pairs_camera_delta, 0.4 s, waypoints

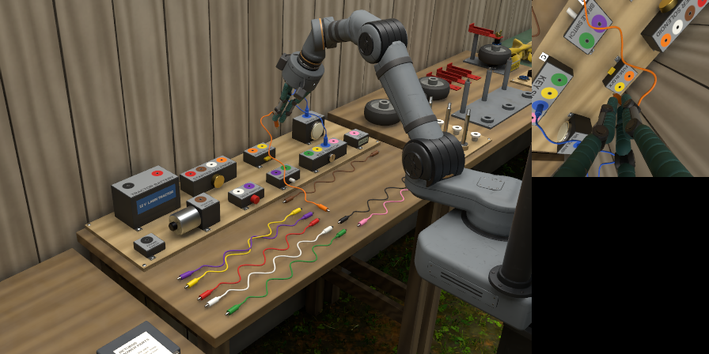R 37 -173 1836, -37 65 67, -75 22 -63, 9. Base. Camera 937, 1 -87 -50

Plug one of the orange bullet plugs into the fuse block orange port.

position x=-51 y=+45 z=+32 rotation rx=-1.3 ry=+0.5 rz=+13.3 grip=-9 | base forward=+0 left=+0 turn_left=+0.0
